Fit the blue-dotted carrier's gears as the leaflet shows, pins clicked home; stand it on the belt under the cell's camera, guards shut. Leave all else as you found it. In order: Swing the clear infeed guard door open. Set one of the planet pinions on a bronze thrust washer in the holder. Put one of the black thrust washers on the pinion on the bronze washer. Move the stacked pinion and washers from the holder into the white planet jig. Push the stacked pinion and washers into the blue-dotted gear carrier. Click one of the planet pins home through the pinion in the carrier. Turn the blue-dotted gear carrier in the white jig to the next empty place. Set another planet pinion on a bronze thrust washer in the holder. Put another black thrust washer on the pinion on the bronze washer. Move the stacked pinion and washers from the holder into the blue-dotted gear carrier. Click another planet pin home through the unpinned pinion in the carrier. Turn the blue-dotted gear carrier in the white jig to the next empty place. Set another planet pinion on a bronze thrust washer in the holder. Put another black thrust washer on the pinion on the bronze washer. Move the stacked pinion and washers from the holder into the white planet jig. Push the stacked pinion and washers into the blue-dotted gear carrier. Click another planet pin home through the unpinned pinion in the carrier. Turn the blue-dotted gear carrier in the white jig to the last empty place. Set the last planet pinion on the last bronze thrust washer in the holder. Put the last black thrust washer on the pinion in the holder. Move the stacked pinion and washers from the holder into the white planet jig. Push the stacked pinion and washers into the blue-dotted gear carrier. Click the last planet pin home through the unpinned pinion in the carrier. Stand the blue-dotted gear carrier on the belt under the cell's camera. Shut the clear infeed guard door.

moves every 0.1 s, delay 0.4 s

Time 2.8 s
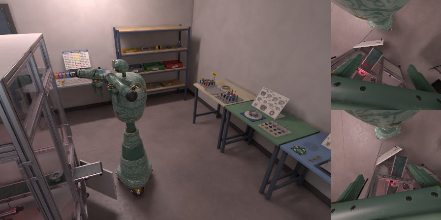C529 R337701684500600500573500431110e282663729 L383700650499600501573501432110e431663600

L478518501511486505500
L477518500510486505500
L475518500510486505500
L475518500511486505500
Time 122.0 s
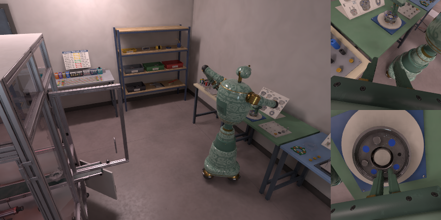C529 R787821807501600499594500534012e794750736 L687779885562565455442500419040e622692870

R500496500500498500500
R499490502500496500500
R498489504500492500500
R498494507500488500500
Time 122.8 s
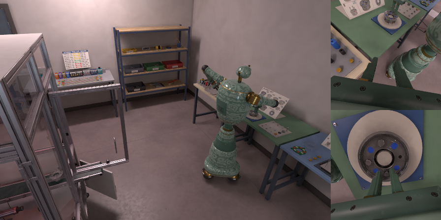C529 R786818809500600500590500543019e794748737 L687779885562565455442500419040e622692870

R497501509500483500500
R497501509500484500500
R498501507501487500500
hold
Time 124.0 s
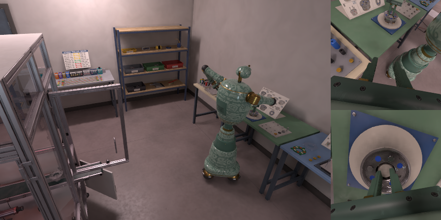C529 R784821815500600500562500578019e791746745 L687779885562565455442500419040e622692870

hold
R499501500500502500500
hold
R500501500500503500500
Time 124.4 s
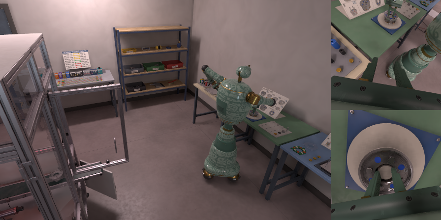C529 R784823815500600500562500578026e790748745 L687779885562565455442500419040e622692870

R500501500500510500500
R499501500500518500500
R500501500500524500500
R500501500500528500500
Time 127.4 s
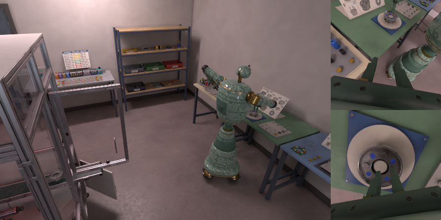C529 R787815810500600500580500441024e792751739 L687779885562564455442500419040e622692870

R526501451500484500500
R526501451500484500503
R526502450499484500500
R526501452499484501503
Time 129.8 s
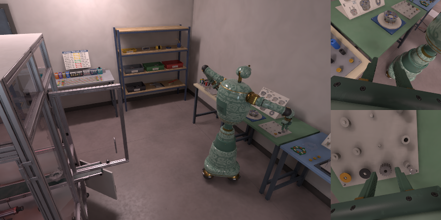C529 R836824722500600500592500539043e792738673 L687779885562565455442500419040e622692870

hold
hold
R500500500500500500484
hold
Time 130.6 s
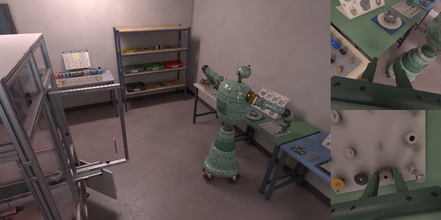C529 R836832721500600500592500539032e792742675 L687779885562565455442500419040e622692870

R493475497
R480480493
R469489488
R461495485
R457498483
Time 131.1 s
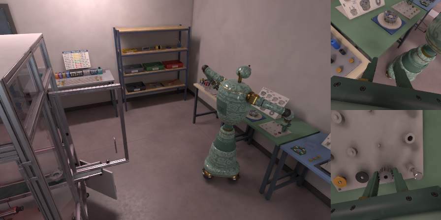C529 R836828721500600500592500539032e792740674 L687779885562565455442500419040e622692870

R455498483
R462502486
R476509491
R489510495
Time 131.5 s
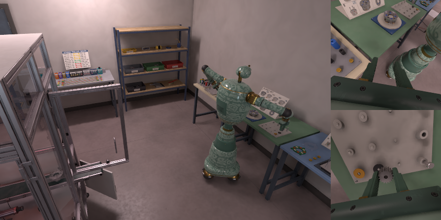C529 R825822717500600500592500539032e786736664 L687779885562565455442500419040e622692870

hold
R499501500
hold
hold
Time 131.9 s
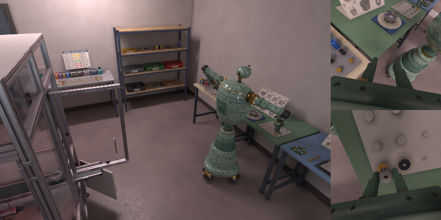C529 R809824711500600500592500539032e778734655 L687779885562564455442500419040e622692870

R499504499
R499507498
R499507498
R500505499500500500512
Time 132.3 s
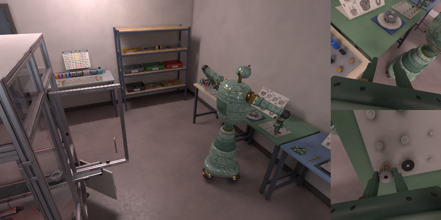C529 R809825710500600500592500539032e778734655 L687779885562565455442500419040e622692870

R500503500
hold
hold
hold
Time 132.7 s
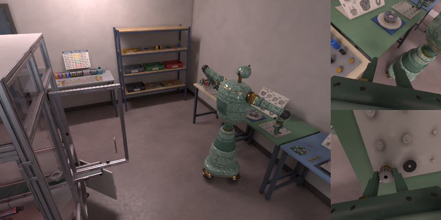C529 R808828710500600500592500539032e778735655 L687779885562565455442500419040e622692870

hold
R501486500
R506475502
R522480510
R536494516
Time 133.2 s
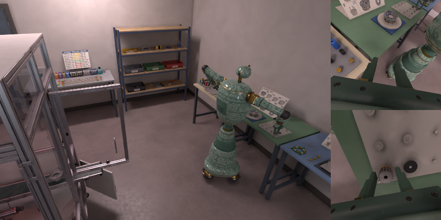C529 R808829710500600500592500539044e778736655 L687779885562565455442500419040e622692870

R533507515
R521513510
R509510504500500499500
hold
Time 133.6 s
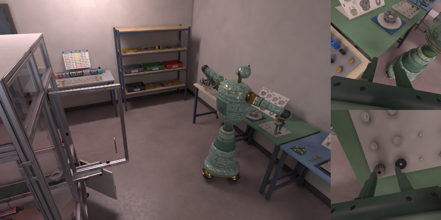C529 R814821713500600500592500539044e779734656 L687779885562564455442500419040e622692870

hold
hold
R500508498e502499502
R500515496
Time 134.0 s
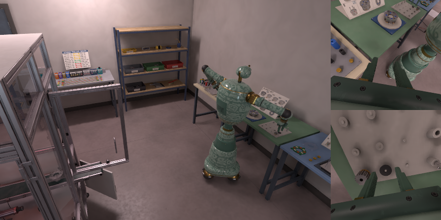C529 R822825716500600500592500539044e785737663 L687779885562565455442500419040e622692870

R500513498
R500508499
hold
R500501500
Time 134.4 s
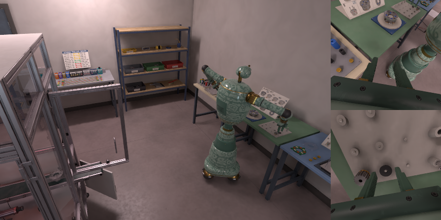C529 R822828716500600500592500539044e785737663 L687779885562565455442500419040e622692870

R500500500500500500485
hold
hold
hold
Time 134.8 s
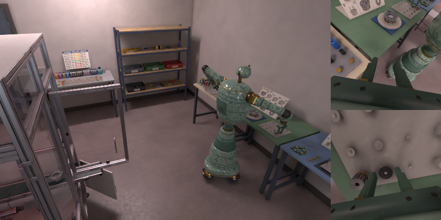C529 R822831715500600500592500539044e786738664 L687779885562565455442500419040e622692870

R499497500
R499487500500500500496
R499476500
R492477498
R484482494500500500500
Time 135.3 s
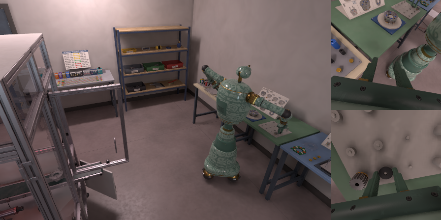C529 R822831715500600500592500539032e786738665 L687779885562565455442500419040e622692870

R474490491
R469497489
R474503491
R485505495
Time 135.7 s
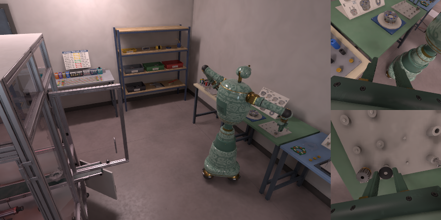C529 R821823715500600500592500539032e784735661 L687779885562565455442500419040e622692870

R493504498
R498502499
hold
hold
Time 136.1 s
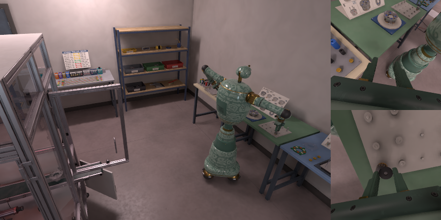C529 R810821711501600500592499539032e778733654 L687779885562564455442500419040e622692870

R500503499
R501506498500500500510
R501505498
hold
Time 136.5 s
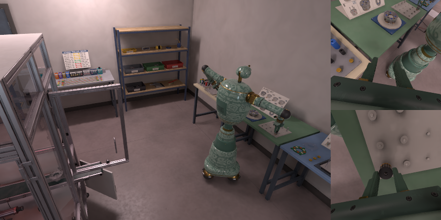C529 R808823710500600500592500539032e777733654 L687779885562565455442500419040e622692870

hold
R499500500
R499506499
R500512499
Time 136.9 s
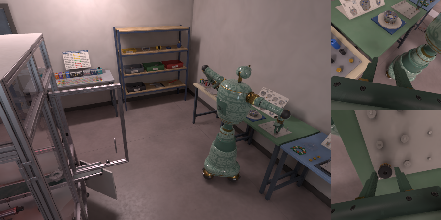C529 R809824710500600500592500539042e777734654 L687779885562565455442500419040e622692870

R500515500
R500514500
R500508500
R500502500
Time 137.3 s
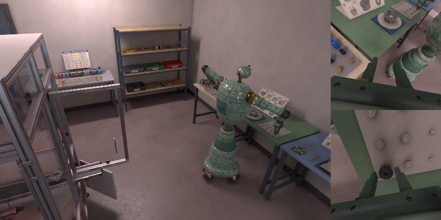C529 R808826709500600500592500539042e778734654 L687779885562565455442500419040e622692870

hold
hold
R500500500500500500483
hold
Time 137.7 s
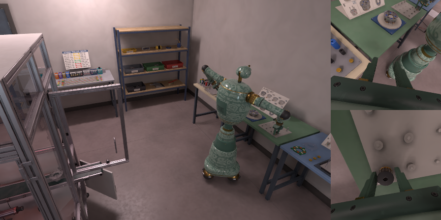C529 R808831710500600500592500539042e779736656 L687779885562565455442500419040e622692870

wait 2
R500497500
R500491500500500500490
R500489500
hold
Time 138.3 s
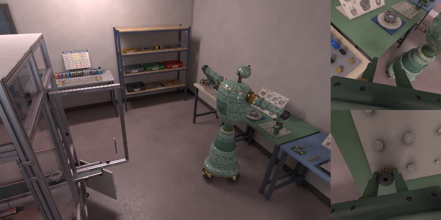C529 R809831710500600500592500539032e779736656 L687779885562565455442500419040e622692870

hold
R500499500
hold
hold
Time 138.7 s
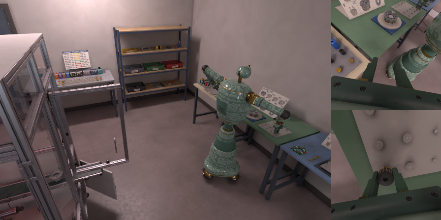C529 R809828710500600500592500539032e778735655 L687779885562565455442500419040e622692870

R497496512
R495493525
R494493535
R493495542
R492498546
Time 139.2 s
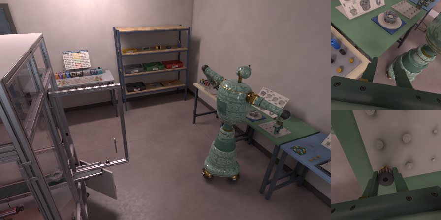C529 R808828710500600500592500539032e778735655 L687779885562565455442500419040e622692870

R491499550e523509536
R491499551
R491499552
R490500551
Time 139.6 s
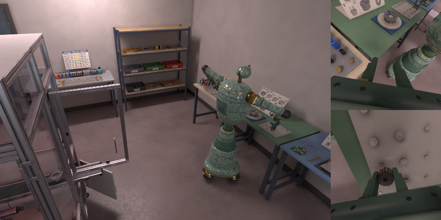C529 R806826723500600500592500539032e784738662 L687779885562565455442500419040e622692870

R491499551
R491499551
R490499551
R490499552
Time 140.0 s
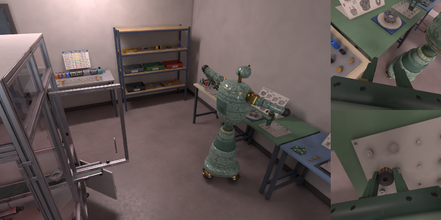C529 R801826748500600500592500539032e793742679 L687779885562565455442500419040e622692870

R491499551501501500500
R492499546
R492499541
R494499532
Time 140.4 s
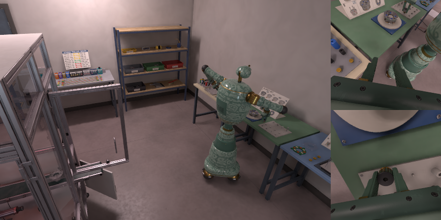C529 R797826770500600499592500539032e798747699 L687779885562565455442500419040e622692870

R496500524
R498502516
R498503510
R499502505
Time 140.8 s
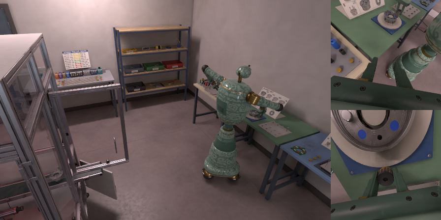C529 R793826790499600500592501538032e798749718 L687779885562565455442500419040e622692870

hold
hold
hold
R500504499
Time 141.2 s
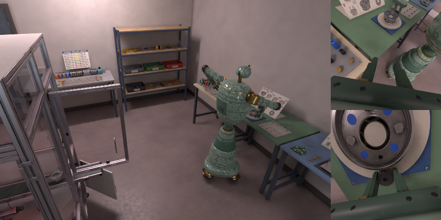C529 R792827796500600500592500538032e796750726 L687779885562565455442500419040e622692870

R500508498
R500508498
R500506499499500500511
hold
hold
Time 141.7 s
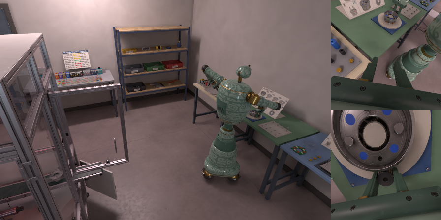C529 R792828796500600500592500538032e796751726 L687779885562565455442500419040e622692870

hold
R504500487502500500500
R508499477503500501471
R507499482
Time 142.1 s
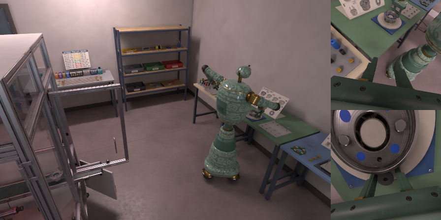C529 R792830796500600499592500538043e795752727 L687779885562565455442500419040e622692870

hold
hold
R499499502
R498500506
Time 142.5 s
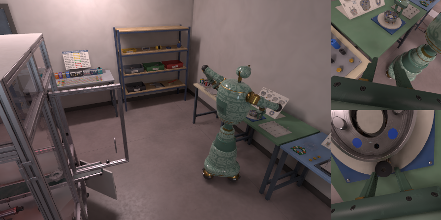C529 R794830790499600502592500538026e796752721 L687779885562564455442500419040e622692870

R496500511
R494500514
R493500515
R493500515
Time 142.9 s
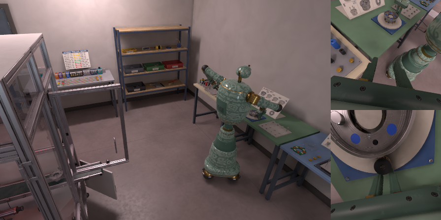C529 R794830790499600502592500538014e797752719 L687779885562564455442500419040e622692870

R494500513501500500500
R496500509506500502500
R499499503511500504500
R500498500514500506500
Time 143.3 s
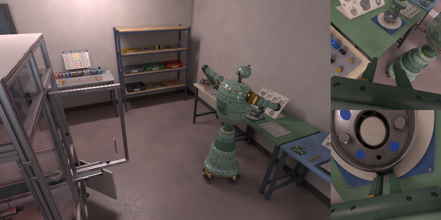C529 R792830796499600502592500538015e796752725 L687779885562565455442500419040e622692870

R500498499514500506500
R500498499513500505500
R500498500513500505500
R500497500514500505500
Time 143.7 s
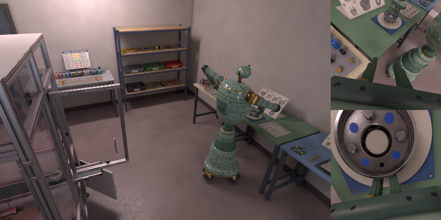C529 R791830799495599512592500538014e795754724 L687779885562565455442500419040e622692870

R500497499513500505500
R501498499508500503500
hold
hold
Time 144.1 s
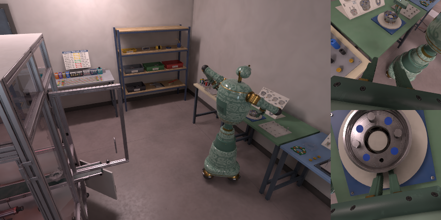C529 R791829799487594531592500538014e794759713 L687779885562564455442500419040e622692870

R499501502
R498501504
R498501505
R498501505
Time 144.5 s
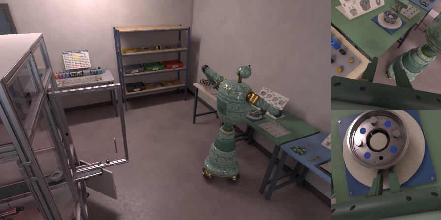C529 R791828799483590540592500538014e792761706 L687779885562565455442500419040e622692870

R499501503
hold
hold
hold
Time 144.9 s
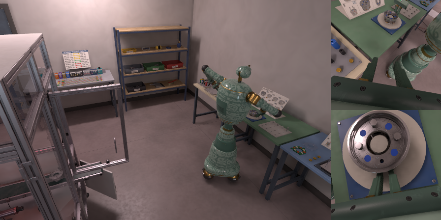C529 R790829801483590540592500538014e792762708 L687779885562565455442500419040e622692870

R504494489
R508486478
R511473474
R512465475
R518470471497500499500
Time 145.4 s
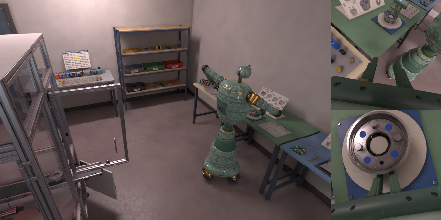C529 R790829801483590540592500538015e792762709 L687779885562565455442500419040e622692870

R525482466494500498503
R531493462493499498500
R535498459492499498500
R536500459492500497500
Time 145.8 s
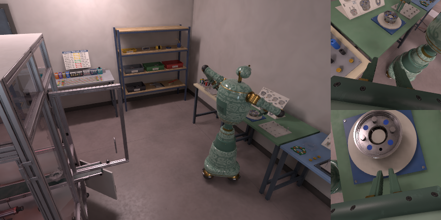C529 R795819791484590541592499538014e794755698 L687779885562565455442500419040e622692870

R535500459492500497503
R535500458491500497500
R535499459491500497500
R536500459492500496500
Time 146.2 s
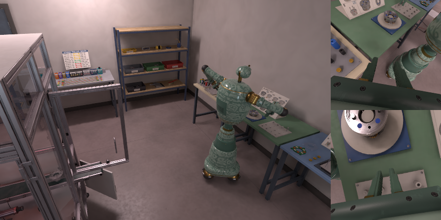C529 R808814775487594532592500539017e796747689 L687779885562564455442500419040e622692870

R536500459492500496503
R536500458491500497500
R536499459492499497500
R535499459492499496500
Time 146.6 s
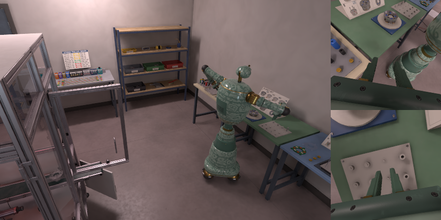C529 R823814758491598520592500539020e796742684 L687779885562565455442500419040e622692870

R533501461492500496500
R524507473494500497500
R513512485496500498503
R505509494
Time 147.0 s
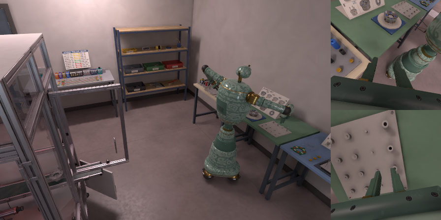C529 R839814740496600509592500539023e796738682 L687779885562565455442500419040e622692870

R501503499
hold
hold
hold
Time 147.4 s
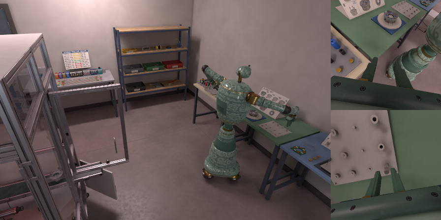C529 R850817728500600500592500539027e796738684 L687779885562565455442500419040e622692870

hold
R500504499
R500508498
R500509498
R500507499
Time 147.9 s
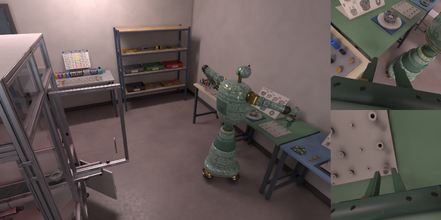C529 R850818728500600500592500539026e796739684 L687779885562565455442500419040e622692870

hold
hold
R500500500500500500473
hold
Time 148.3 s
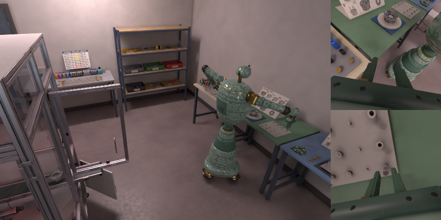C529 R850821727500600500592500539026e796740685 L687779885562565455442500419040e622692870

hold
hold
R499497500
R499487500
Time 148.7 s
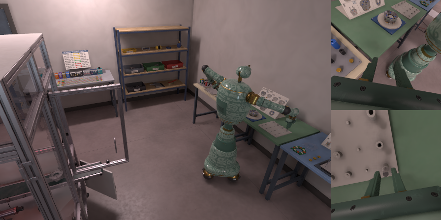C529 R850822727500600500592500539026e796741685 L687779885562565455442500419040e622692870

R499476501
R493474508
R486479518
R478486529
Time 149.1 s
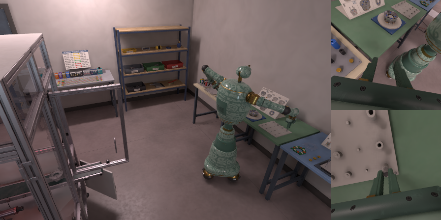C529 R850822727500600500592500539012e796740685 L687779885562565455442500419040e622692870

R472492537
R469494540
R468494542
R468494542
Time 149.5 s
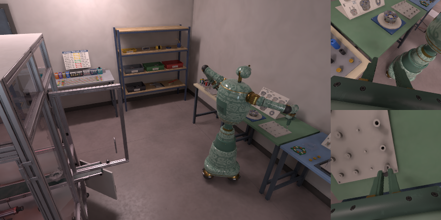C529 R847812731501600500592500539012e796736683 L687779885562565455442500419040e622692870

R468494542
R468494541
R468494540
R468495542
